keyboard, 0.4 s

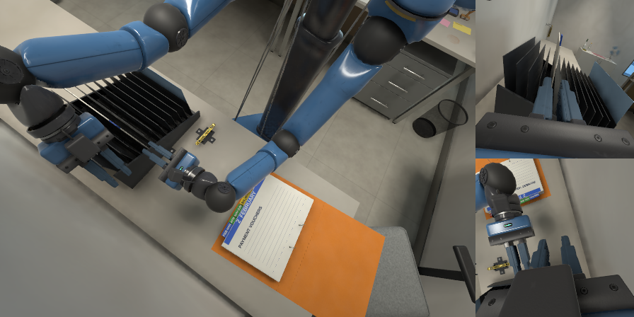R -199 440 132, 42 84 -34, -63 0 -77, 22. L -170 532 230, -83 7 55, 54 -18 82, 13. Base. Camera 760, 10 92 37, 99 -11 0

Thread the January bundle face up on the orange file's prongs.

R> a19 r11 w7 k2 q4 j3 L> a25 r1 w17 e1 j1
